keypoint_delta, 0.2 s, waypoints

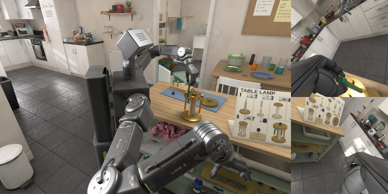R 252 453 343, 0 100 0, 99 0 16, 81, tips 13 -10 103, 18 89 104, 3 90 105, -11 90 102, -24 88 86. L 275 386 942, 2 100 -1, -40 2 92, 11, tips 13 -28 104, 20 -53 105, 5 -52 105, -8 -35 48, -19 -35 43. Base. Camera 1476, 0 45 89, 100 1 0

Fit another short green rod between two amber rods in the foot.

R500500500500500500500500500 L499510502508500486499500507t500491497i499504499m500505498r500501500l500500500 B500500500
